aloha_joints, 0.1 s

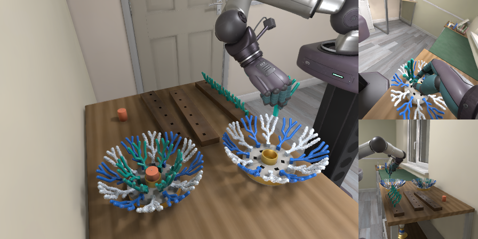R joints 49 75 82 103 -35 69 -56, 400 117 179, -30 -4 -95, -19 98 2, 0, tips 15 37 124, 16 58 125, 6 45 63, -10 43 56, -22 42 51. Torso joints 730. Base. Camera 810 531 508, -25 -78 -57, -94 34 -6
[0.853, 1.305, 1.432, 1.799, -0.610, 1.199, -0.969, 0.00, 0.015, 0.037, 0.124, 0.016, 0.058, 0.125, 0.006, 0.045, 0.063, -0.010, 0.043, 0.056, -0.022, 0.042, 0.051, 0.730, 0.000, 0.000, 0.000]

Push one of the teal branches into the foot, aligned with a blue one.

[0.682, 1.385, 1.370, 1.706, -0.659, 1.258, -1.081, 0.00, 0.018, 0.051, 0.119, 0.018, 0.043, 0.120, 0.006, 0.045, 0.063, -0.011, 0.043, 0.056, -0.021, 0.042, 0.051, 0.730, 0.000, 0.000, 0.000]
